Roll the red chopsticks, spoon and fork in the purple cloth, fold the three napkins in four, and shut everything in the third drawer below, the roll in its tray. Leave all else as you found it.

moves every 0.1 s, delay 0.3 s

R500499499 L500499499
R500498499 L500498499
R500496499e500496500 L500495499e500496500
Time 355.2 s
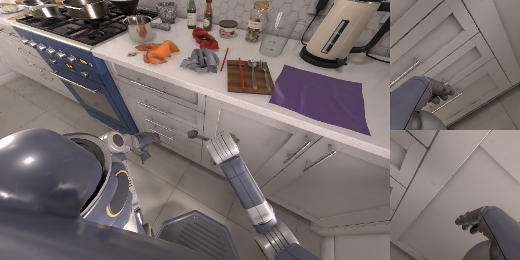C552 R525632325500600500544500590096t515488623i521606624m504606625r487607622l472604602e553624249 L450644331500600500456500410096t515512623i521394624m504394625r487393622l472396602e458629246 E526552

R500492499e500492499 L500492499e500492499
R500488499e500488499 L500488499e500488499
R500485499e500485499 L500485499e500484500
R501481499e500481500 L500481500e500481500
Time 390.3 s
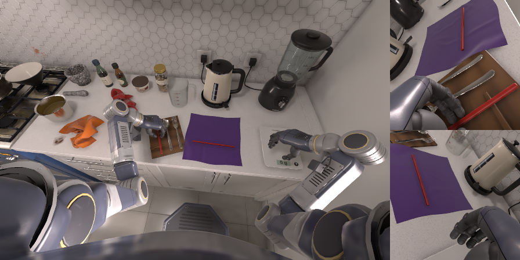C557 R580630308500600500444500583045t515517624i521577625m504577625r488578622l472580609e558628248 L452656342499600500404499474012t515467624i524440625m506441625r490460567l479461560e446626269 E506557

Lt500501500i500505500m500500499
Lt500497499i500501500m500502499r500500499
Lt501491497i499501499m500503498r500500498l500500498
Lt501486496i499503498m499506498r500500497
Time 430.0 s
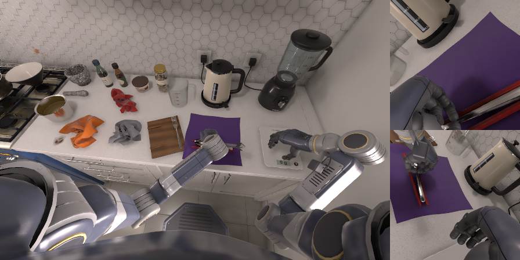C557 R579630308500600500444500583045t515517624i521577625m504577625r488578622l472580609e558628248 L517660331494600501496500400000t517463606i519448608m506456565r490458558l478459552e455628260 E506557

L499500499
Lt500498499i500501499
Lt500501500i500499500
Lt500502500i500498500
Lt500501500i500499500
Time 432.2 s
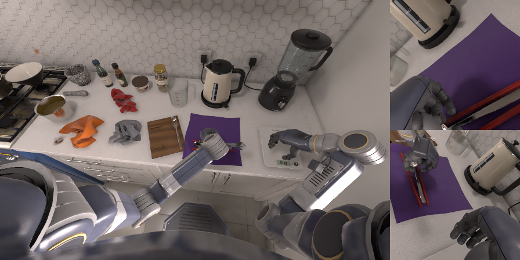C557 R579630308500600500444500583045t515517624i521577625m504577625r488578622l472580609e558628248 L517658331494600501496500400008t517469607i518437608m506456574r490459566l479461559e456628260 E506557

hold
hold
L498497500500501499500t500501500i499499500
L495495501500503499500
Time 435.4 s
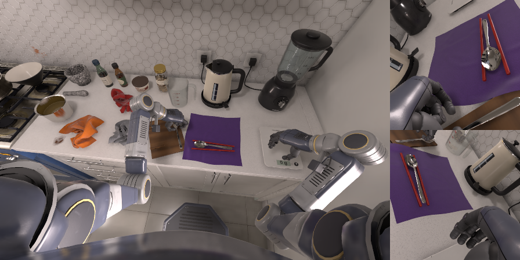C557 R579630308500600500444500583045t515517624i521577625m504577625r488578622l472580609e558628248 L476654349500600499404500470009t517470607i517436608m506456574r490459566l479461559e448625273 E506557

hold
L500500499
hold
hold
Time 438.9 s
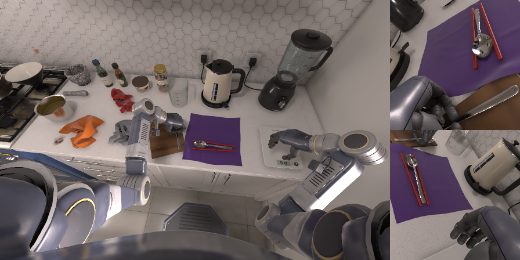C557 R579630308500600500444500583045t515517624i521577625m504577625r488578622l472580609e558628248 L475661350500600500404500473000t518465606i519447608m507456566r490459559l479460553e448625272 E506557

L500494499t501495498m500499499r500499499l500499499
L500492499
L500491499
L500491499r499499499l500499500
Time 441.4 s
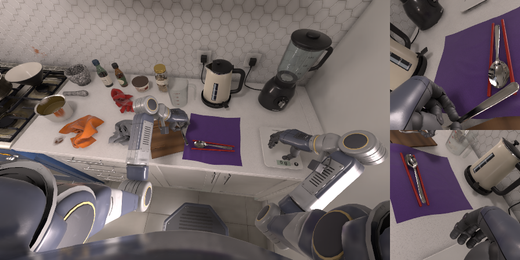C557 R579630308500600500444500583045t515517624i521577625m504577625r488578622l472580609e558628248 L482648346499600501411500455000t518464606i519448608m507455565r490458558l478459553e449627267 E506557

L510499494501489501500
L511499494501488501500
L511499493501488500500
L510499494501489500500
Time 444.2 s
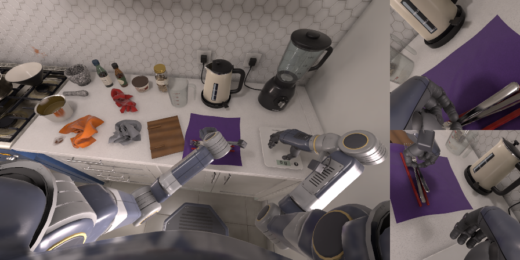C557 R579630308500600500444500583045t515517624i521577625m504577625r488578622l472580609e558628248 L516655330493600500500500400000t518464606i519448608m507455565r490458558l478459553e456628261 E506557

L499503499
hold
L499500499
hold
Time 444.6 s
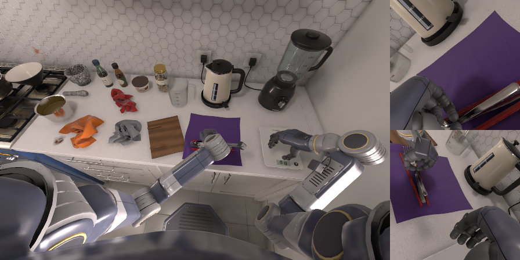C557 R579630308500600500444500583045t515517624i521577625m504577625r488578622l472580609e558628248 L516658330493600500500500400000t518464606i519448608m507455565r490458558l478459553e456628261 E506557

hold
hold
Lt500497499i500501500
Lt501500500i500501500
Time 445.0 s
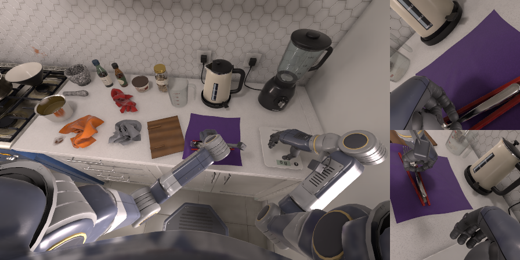C557 R579630308500600500444500583045t515517624i521577625m504577625r488578622l472580609e558628248 L516659329493600500499500400000t518464606i519448608m507455565r490458558l478459553e456628260 E506557

Lt500502500i500499500
Lt500503500i500497500
Lt500503500
Lt500501500i499495500m500500502r500500502l500500502
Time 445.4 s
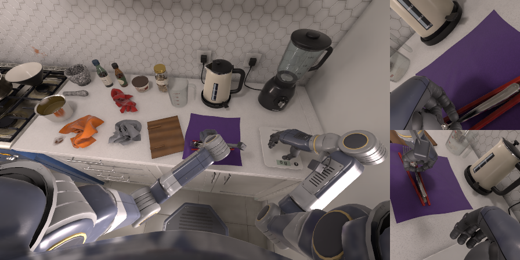C557 R579630308500600500444500583045t515517624i521577625m504577625r488578622l472580609e558628248 L516659329493600500499500400000t518464606i519448609m507455565r490458558l478459553e456628260 E506557

Lt500498500m500501505r500502503l501502503
Lm500500506r501503504l501502503
Lt499500500i500497499m500500502r500502503l501501503
Lt500501500m500500502r500500502l500500502
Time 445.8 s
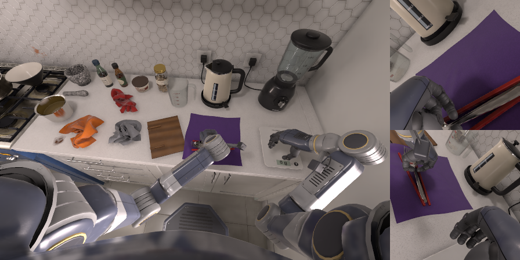C557 R579630308500600500444500583045t515517624i521577625m504577625r488578622l472580609e558628248 L516659329493600500500500400003t518466606i518442608m507456567r490459560l478460555e456628260 E506557

Lt500503500i500497500m500500502r500500502l500500502
Lr500500502l500500502
Lm499501503r500500502
Lr500499501
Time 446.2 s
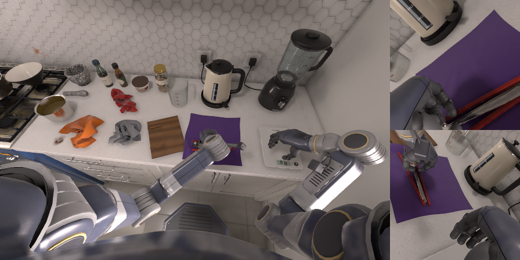C557 R579630308500600500444500583045t515517624i521577625m504577625r488578622l472580609e558628248 L516659329493600500500500400003t518466606i518440607m507456571r490461563l479461557e456628260 E506557

L499499499t500502500i500498500r500499501
L499497499
L499493499t500502500i499498500
L499488499
L498484499t500502500i500498500
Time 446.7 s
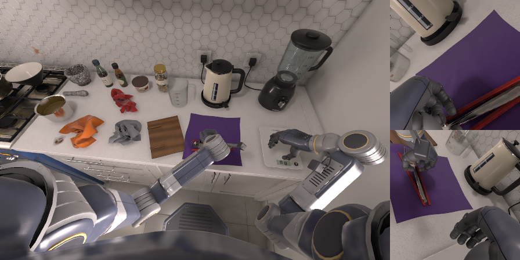C557 R579630308500600500444500583045t515517624i521577625m504577625r488578622l472580609e558628248 L516658329493600500500500400007t518469606i518437608m506457574r490460566l479461559e456628260 E506557

L496483498500501500500i500499500
L491485494500504499500t500502500i500498499
L484487489500508499500
L478490485500511499500t499502500i499498500
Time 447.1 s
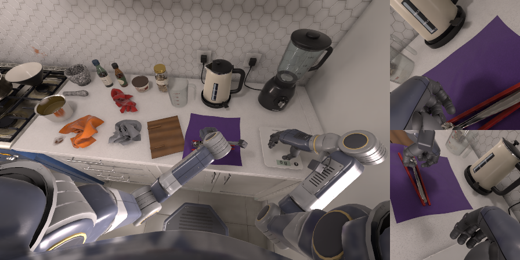C557 R579630308500600500444500583045t515517624i521577625m504577625r488578622l472580609e558628248 L516652329493600500499500400010t518471606i518435608m506457574r490460566l479461559e456628261 E506557

L474492483499512498500
L472492482499513497500t499503500i499497500
L472493482500514498500i500498500
L473493483500514498500i500498500
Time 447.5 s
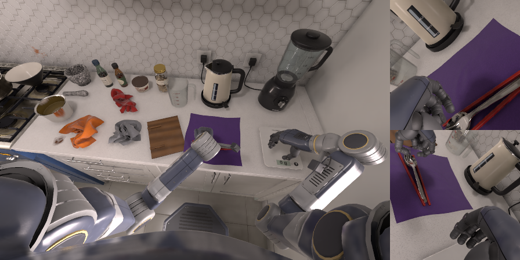C557 R579630308500600500444500583045t515517624i521577625m504577625r488578622l472580609e558628248 L509648325495600501486500401013t517473606i517433608m506457574r490460566l479461559e451629256 E506557

L474493484499513498500
L479495486499511499500
L485497490500508499500
L491498494500504499500
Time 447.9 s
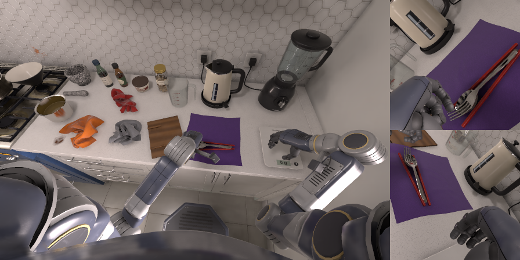C557 R579630308500600500444500583045t515517624i521577625m504577625r488578622l472580609e558628248 L497645318499600501466500406017t517475606i517431608m506457574r490460566l479461559e442629243 E506557

hold
hold
hold
Lt500501501i500499502m500500501
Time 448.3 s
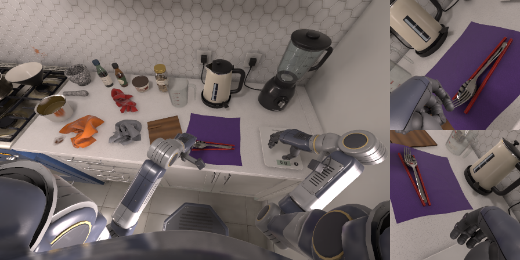C557 R580630308500600500444500583045t515517624i521577625m504577625r488578622l472580609e558628248 L492644314500600500457500410017t517475606i517430608m506457574r490460566l479461559e439628235 E506557

Lt501506509i500492511m500499512
Lt501518517i501478517m499485535
Lt500529516i503470513m499463546
Lt501528508i505478505m501443536
Lt498518500i506490500m502454516
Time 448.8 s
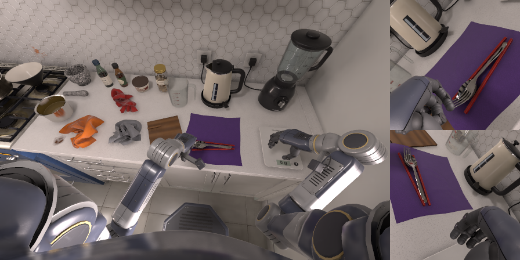C557 R579630308500600500444500583045t515517624i521577625m504577625r488578622l472580609e558628248 L492644314500600500457500410020t517477609i517428612m506457578r490460566l479461559e439628235 E506557

Lt498508498i504495499m501472502
hold
Lm500496499
Lt499501500
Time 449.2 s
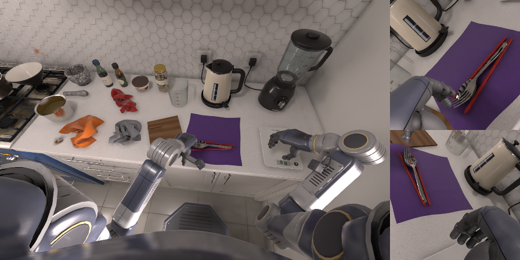C557 R579630308500600500444500583045t515517624i521577625m504577625r488578622l472580609e558628248 L492644314500600500457500409093t518509624i522397625m506404626r490460566l479461559e439628235 E506557

R499500499i500499500l500499500 Lt499498501i500502501m500502500
R497501499 L500500499500501500500
R494502499t500501500m500499500r500499500 Lt500495501i500504501m500505500
R491503499500501500500 L501500499500502500500i500501500m500501500
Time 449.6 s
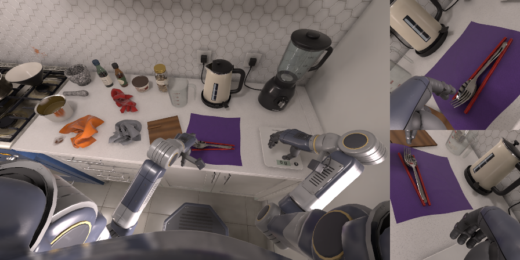C557 R579630308500600500444500583045t515517624i521577625m504577625r488578622l472580609e558628248 L492644314500600500458500409096t515512623i524395624m506394625r490460566l479461559e439628235 E506557

R488504500500502500500t500503500i500499500r500498500l500499500 L501500499500502500500t500492502i500503501m500502500r500500499l500500499
R486505500500503500500t501507499i500496500m500498500 L501501499500503500500t500497500i500503500m500503500r500500501l500500501
R485506500500503500500t500502500i500499500m500499500 L502501499500503500500t500496500i500505500m500505500r500500501
R485507500501503500500t500499500l501499500 L502501499500503500500m500505500
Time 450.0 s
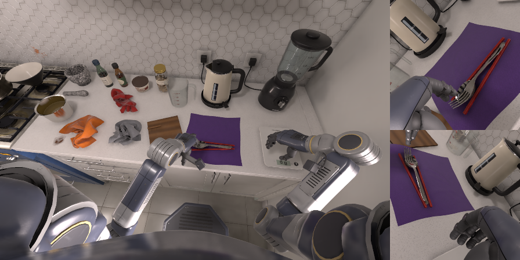C557 R577631308500600500445500583043t515518624i521576625m504576625r488577622l472579609e557629246 L492644314500600500455500410094t515507624i524398625m506398625r490460566l479461559e439628235 E506557

R485507500501503500500i500501500 L502500499500503500500t500497500i500504500m500505500
R484506500500502500500 L502500499500502500500t500496500i500505500m500505500
R485506500500502500500t500502500i500499500m500499500r500499500l500499500 L502501499500503500500m500505500r500500499
R485506500500503500500t500507500i500497500m500498500 L502501499500503500500t500496500i500504500m500505500
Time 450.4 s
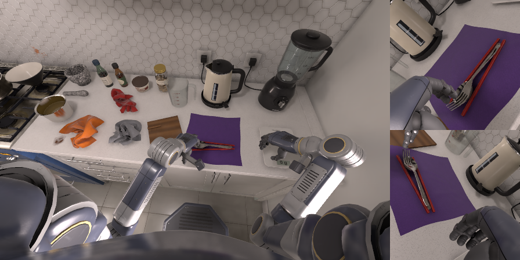C557 R571634309500600500449500586039t515520624i521575625m504575625r488576622l472578609e553629241 L493644314500600500452500412084t515502625i523403625m506403625r490460567l478461560e440628236 E506557

R485506500500503500500t500502500i500499500m500499500r500498500l500499500 L502500500500503500500t500497500i500504500m500505500
R485506500500503500500t500498500l500499500 L502500499501503500500t500497500i500504500m500505500
R485506500500503500500t500497500l500499500 L502501499501502500500t500497500i500504500m500505500
R485506499501502500500l500499500 L503501499500503500500t500497500i500504500m500505500
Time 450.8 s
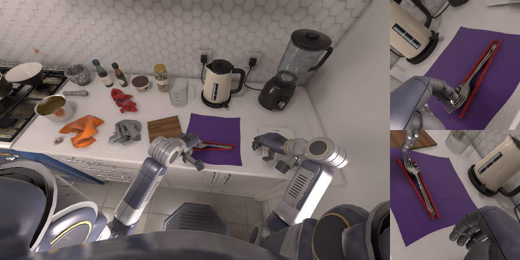C557 R564637310500600500452500588035t515523624i521573625m504573625r488575622l473577609e550629235 L494645314500600500448499415073t515497625i523409626m506409625r490460566l478461560e440628236 E506557

R485506499501502500500t500503500i500499500l500499500 L503501499500503500500t500491500i500504500m500505500
R485506500500503500500t501507499i500496500m500498500 L502501499500503500500t500497500i500504500m500505500
R485507500500503500500t500502500i500499500m500499500r500499500l500499500 L502500499500503500500t500492500i500505500m500505500
R485507500500503500500t500498500m500499500 L502500500500502500500t500497500i500505500m500505500
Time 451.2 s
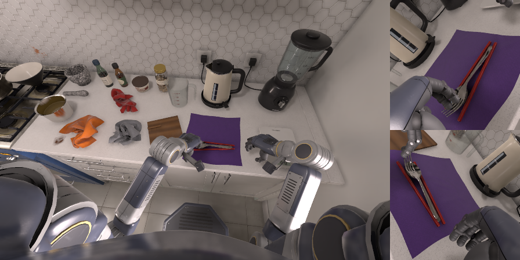C557 R558640310500600500455500589037t515521624i521573625m504573625r488574622l473576609e547629229 L496645314500600500444500417064t515494625i523414625m506416625r490460566l478461560e440628237 E506557

R485506500i500501500m500499500r500499500l500499500 L502501499500502500500t500492500i500505500m500505500
R485506500500502500500 L502501499500503500500t500497500i500505500m500505500
R486507500500503500500t500502500i500499500r500499500l500499500 L502501499500503500500t500497500i500505500m500505500
R488507500501503500500t500507499i500496499 L501502499500502500500t500496500i500505500
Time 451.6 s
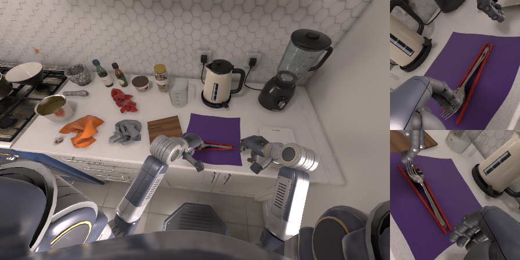C557 R551643310500600500459500591034t515523624i521572625m504572625r488573622l472575609e546628224 L497646314499600500441500419051t515486625i523420626m506422625r490460566l478461560e441628237 E506557

R490508500t500501500i500499500l500499500 L501505499500502500500i500505500m501503500
R493510499500501500500t500506499i500497499m500497499 L501508499t500499500i500501500m501500500
R495511499t500499500i500501500m500499500r499499500l500499500 L501510500t500495499i500503499m500503499l501500499
R497512499t500504500i500498500m500499500 L501511500t500496500i500503500m500502500
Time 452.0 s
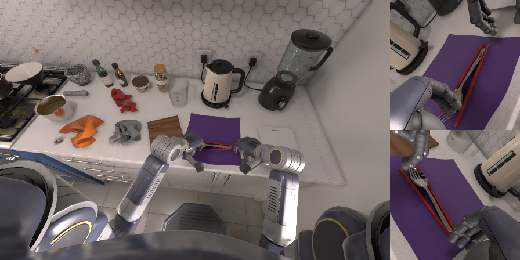C557 R546646311500600500463500593029t515526624i521570625m504571625r488572622l472574609e546627220 L498647314499600500438500421040t515481625i523426626m506427625r490460566l478461560e441628238 E506557

R498512499t500498501i500502501m500501501r500499500l500499500 L501512500t500495500i500504500m500504500
R499512499t500503500i500499500m500499500 L501512499t500497499i500501500m500501500
R499512499t500496500i500501500m499500500 L500512499t500498500i500502500m500502500
R499510499t500496500 L500510500t500496500i500502500
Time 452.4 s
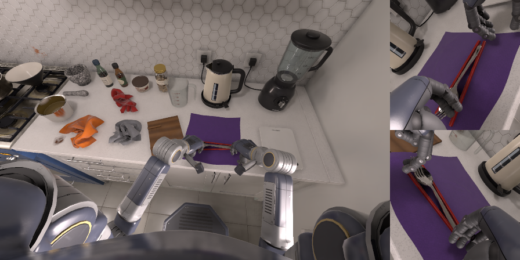C557 R544651311500600500463500593026t515528624i521569625m504570625r487571622l472573609e545626217 L498651315499600500438499422032t515477624i523430625m506430625r490460566l479461559e440628237 E506557

R499508499 L500507500t500492498i500504499m500503499r500500497l500500498
R499505499 L500505500t500501500i501500500m500500501r500500501l500500501
L500503499i500499500m500499500r500500501l500500501
Rm501500500
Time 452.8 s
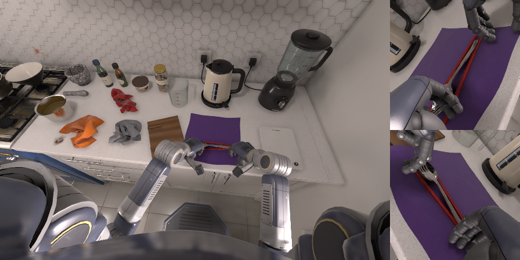C557 R543657311500600500463500593031t515524624i521570625m503570625r488571622l472572609e544626215 L498657315499600500438499422023t515471624i523433625m506433625r490460565l479461559e439628235 E506557

R500500499
hold
hold
R500500499501500500500 L500500500
R500501500 L500501500501500499500
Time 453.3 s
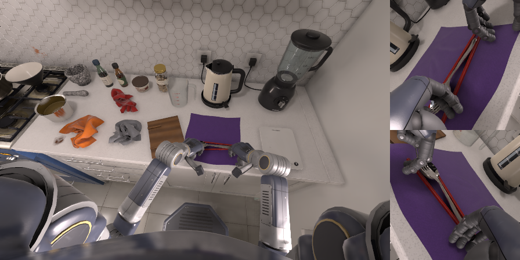C557 R543657311500600500463500593031t515524624i521570625m504570625r488571622l472572609e544625215 L498657315499600500438499422027t515474624i523432625m506432625r490460566l479461560e439628235 E506557

R500503501502500500500 L500502501
R500503501 L500503501501500499500
R500503500502500501500 L500503500
R500502500 L500502500501500499500
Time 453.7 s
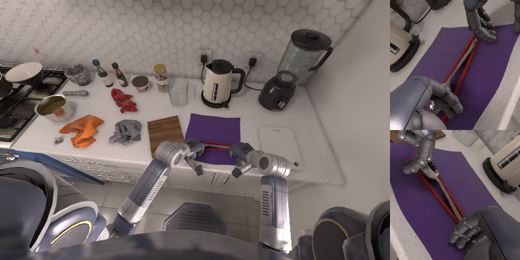C557 R543658311500600501463499593031t515524624i521570625m504570625r488571622l472572609e544625214 L499658315500600501438501422028t515474624i523432625m506432625r490460566l479461560e439628234 E506557

hold
hold
hold
Rt500500501 L500500499
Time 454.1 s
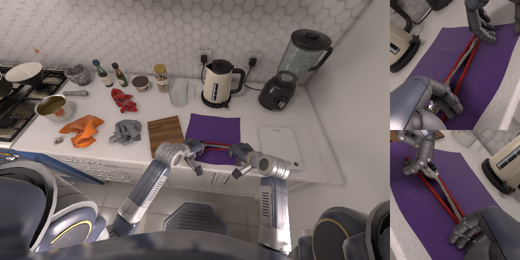C557 R543659312499600503463497593031t515524624i521570625m504570625r488571622l472572609e544625213 L499659316501600502438502422028t515474624i523432625m506432625r490460566l479461560e439628234 E506557

R499501499 L500502499
L500503499
R500502499 L500504499
hold
R500503500 L500503499
Lt500499500
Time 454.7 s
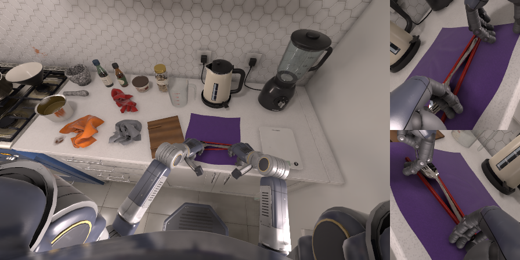C557 R543659312499600503463497593031t515524625i521570625m504570625r488571622l472572609e544625214 L499659316502600502438502422028t515474624i523432625m506432625r490460566l479461560e439628234 E506557

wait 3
R500502500499500500500 L500503500499500501500
R500502500497501499500 L500503500498500502500t500500501
R499503500496501499500 L500503500497500502500
R499502500496500499500 L500503500497500502500t500497500i500501500m500501500
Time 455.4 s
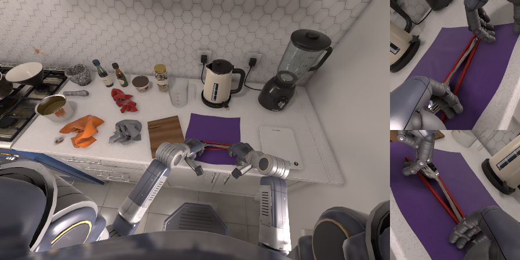C557 R544659312499600503463497593031t515524625i521570625m504570625r488571622l472572609e544625214 L499659316501600502438502422027t515474624i523432625m506432625r490460566l479461560e439628234 E506557

R499502500497500499500 L500503499497500502500t501492498i500503499m500504499r500500498l500500498
R500502499498500499500t500499499 Lt501494499i500502500m500503500r500500497
R500502499i500500501m499500501 L499504498t500498499m500501500r500500497l501500497
Lt499506501i501497501m500497501r500500502l500500501
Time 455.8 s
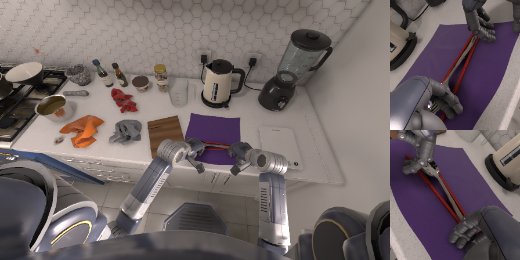C557 R543659312501600497464503593031t515524625i521570625m504570625r488571622l472572609e545626216 L499659316499600498438497422025t515473625i523433625m506433625r490460566l479461560e440628237 E506557

Ri500501501 Lr500500502
R500503498m500501500 Li501496501m500496501
Lr500500501l500500501
hold
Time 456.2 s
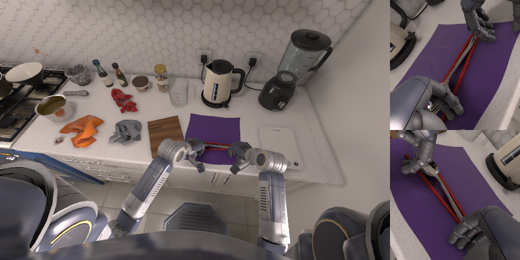C557 R543659313501600497464503593031t515523624i521569625m504569625r488571622l472572609e546626217 L499659317499600497438497422022t515471624i523434625m506434625r490460564l479461558e441628237 E506557

Li500496502
Rt500501500i500499500m500499500r500495500l500495500 Lt501496500i500498501m500500501
Rt501509499i500494499m500497499r500493500l500493500 Lt501490498i500501500m500503500r500499498l500500498
Rt501516497i500490498m500495499 Lt502483495i499506498m500508497r500500497l501500497
Rt502524493i500485496m500493498r500497500 Lt500501500i500501500m500502500r500500501l500500501
